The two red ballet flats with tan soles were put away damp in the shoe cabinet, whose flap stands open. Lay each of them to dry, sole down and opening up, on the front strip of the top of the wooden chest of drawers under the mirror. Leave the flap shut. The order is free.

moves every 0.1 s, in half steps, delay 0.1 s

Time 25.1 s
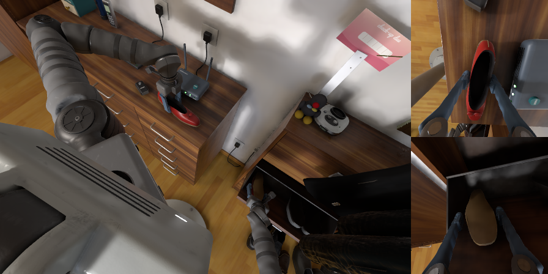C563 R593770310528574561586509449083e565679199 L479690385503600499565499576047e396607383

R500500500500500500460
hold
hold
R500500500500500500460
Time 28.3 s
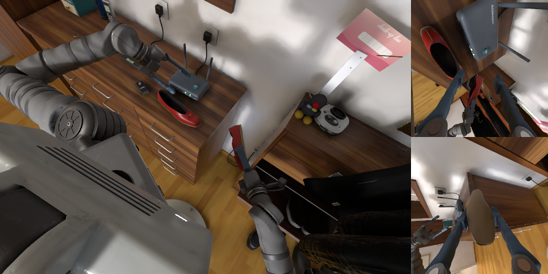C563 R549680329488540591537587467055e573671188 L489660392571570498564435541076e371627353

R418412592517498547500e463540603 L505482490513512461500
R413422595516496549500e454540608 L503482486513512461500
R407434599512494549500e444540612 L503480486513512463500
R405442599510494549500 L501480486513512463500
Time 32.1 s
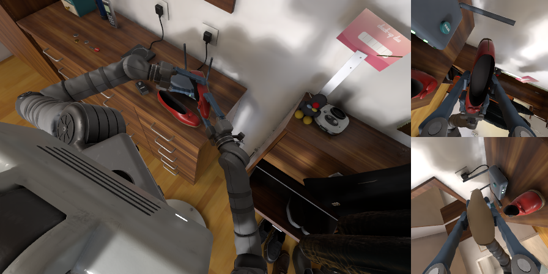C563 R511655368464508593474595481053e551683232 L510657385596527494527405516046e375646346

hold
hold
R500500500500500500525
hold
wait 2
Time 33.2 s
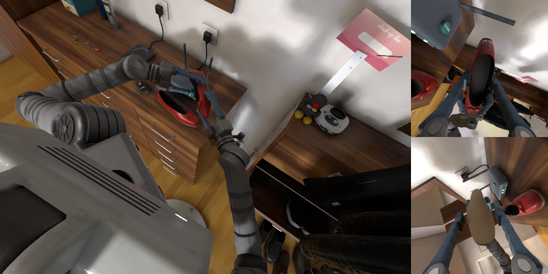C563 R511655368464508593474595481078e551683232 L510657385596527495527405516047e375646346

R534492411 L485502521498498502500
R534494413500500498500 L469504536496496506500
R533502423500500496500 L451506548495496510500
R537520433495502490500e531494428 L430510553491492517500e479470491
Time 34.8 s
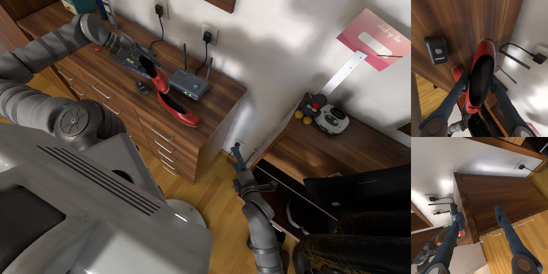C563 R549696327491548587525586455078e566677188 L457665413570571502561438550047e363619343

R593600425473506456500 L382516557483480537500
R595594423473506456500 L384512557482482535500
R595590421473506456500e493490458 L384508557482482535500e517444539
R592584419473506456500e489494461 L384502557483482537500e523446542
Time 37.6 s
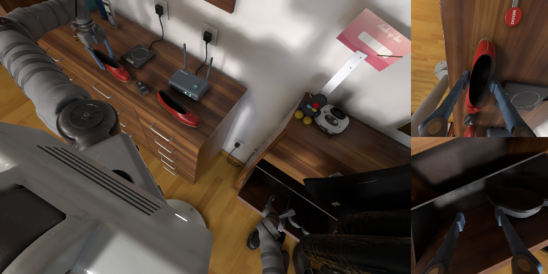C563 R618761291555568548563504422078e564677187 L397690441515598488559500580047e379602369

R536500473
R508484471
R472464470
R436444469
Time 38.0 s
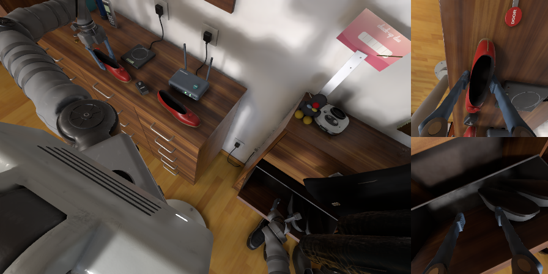C563 R622760286555568548563504422078e567675186 L397690441515598488559500580047e379602369

R421432462
R415434458
R418444454500498500500
R422468447
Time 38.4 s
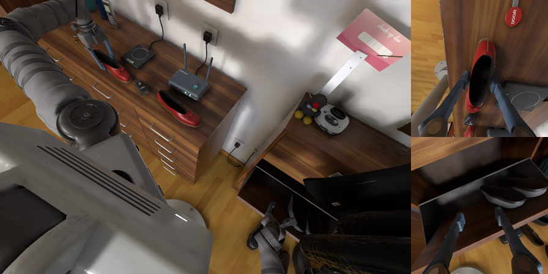C563 R610750280555568548563504422078e565673174 L397690441515598488559500580047e379602369

R426492443500498498500
R430524445498498496500
R434552451498498494500
R441580460495500492500
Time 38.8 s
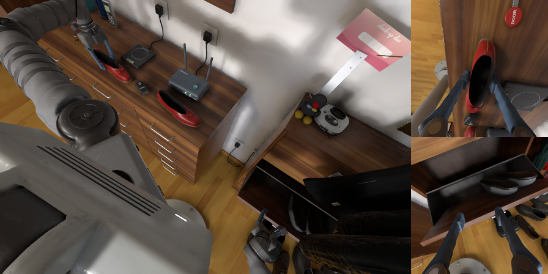C563 R598749271555568548564503423078e560671164 L397690441516598488559500580047e379602369

R446600472495500490500
R457604487495500488500
R470596500495500490500
R487574517495502492500
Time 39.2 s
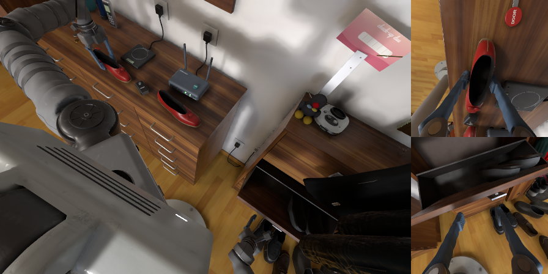C563 R590764267559566547564497423078e551677164 L397690441516598488559500580047e379602369

R500552530496502494500
R515528543
R526510548
R523500536500500498500
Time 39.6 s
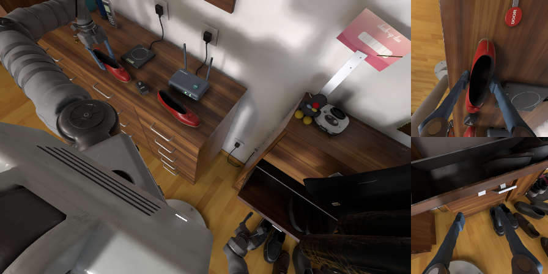C563 R590773272561565545563494423078e546683173 L397690441515598488559500580047e379602369

R514498521
R505498508
hold
hold
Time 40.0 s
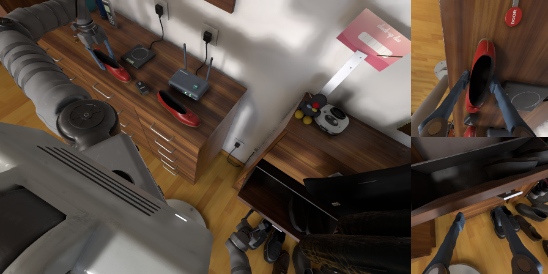C563 R592773276562565545563493423078e547684177 L397690441515598488559500580047e379602369

hold
L500504500
L500506500
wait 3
R505488510 L500506500502500500529
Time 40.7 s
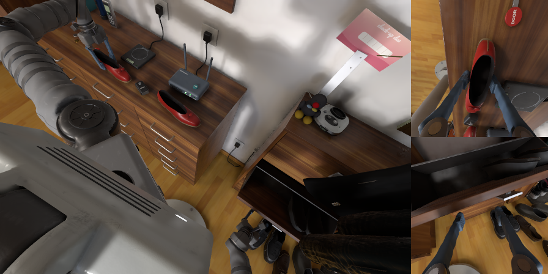C563 R592772276562564545563493423078e547684177 L397690441515598488559501580047e380602369

R511476517
R518462527
R522456530500500498500
R525450534502500496500
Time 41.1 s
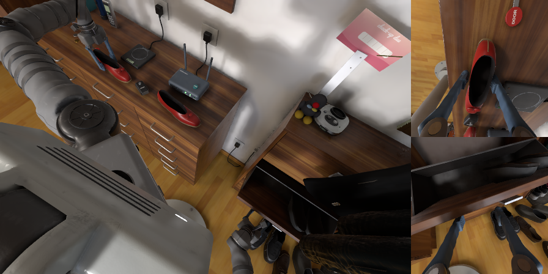C563 R594769278562564545563493423078e549684177 L397691441515598488559500580066e380602369

R531442542506500494500
R538434551508500493500
R540432557508500493500 L500496500
R545430565509502491500 L500480500
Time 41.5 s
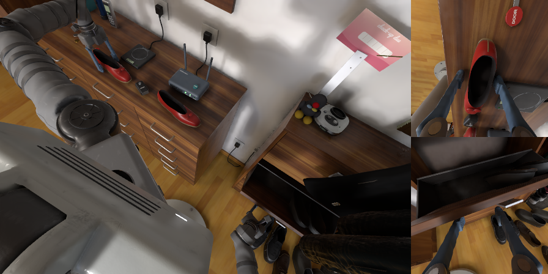C563 R598762283563563545563492423078e551683179 L397691441515598489559500580076e379602369

R549432569509502491500 L498458500
R549438569509502491500 L498430500
R549446569508500493500 L500410500
R545456565508500493500 L500398500e493472488
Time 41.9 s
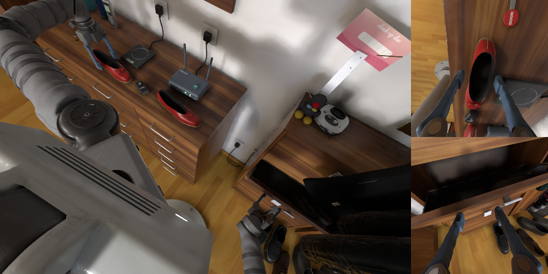C563 R605752293566558547563492423078e555683185 L397685441515598489559500581076e378600368

R542466559 L502398500e495474490
R536474552506500496500 L500410500
R533478546504500496500 L500428500
R529484540504500496500 L500454500
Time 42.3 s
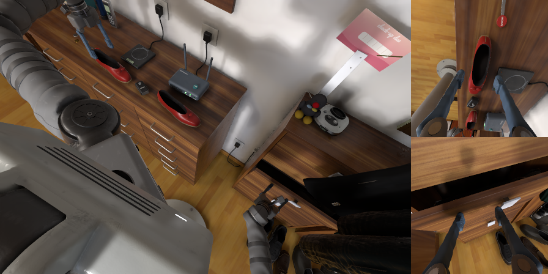C563 R612746303568555549563492422078e558683193 L397669441515598489559500580076e377596366

R527488536504500496500 L500476500
R522492532
R520492533504500498500
R520492529502500498500
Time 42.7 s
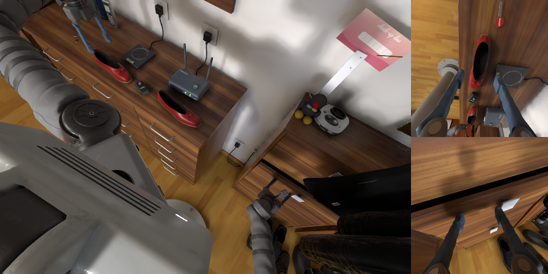C563 R616743310569552550562492422078e560682199 L397663441515598489559500580076e377593365

R514494521502500498500
R498494498
R478494472
R458494445
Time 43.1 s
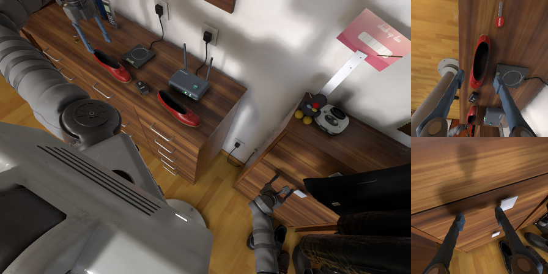C563 R619742313569551551562492422078e561682202 L397663441515598489559500580076e377593365

R447492430
R443492428
R449492435
R465494456
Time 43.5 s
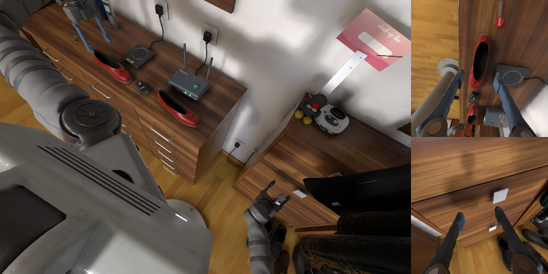C563 R611741303569551551562492422078e558683191 L397663441515598489559500580076e377593366

hold
hold
hold
hold
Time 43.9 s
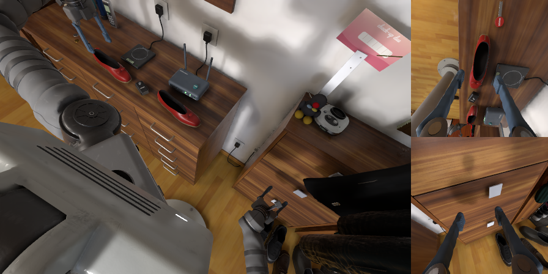C563 R607740298569551551562492422078e556683185 L397663441515598489559500580076e377593365

hold
hold
hold
hold
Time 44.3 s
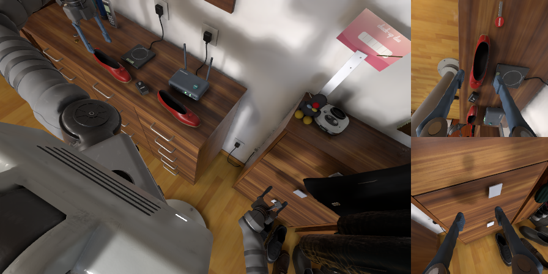C563 R607740298570551551562492422078e555683185 L397663441515598489559500580076e377593365

hold
hold
hold
hold
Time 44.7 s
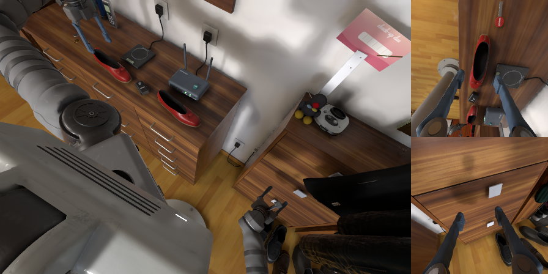C563 R607740298570551551562492422078e555683185 L397663441515598489559500580076e377593365

done
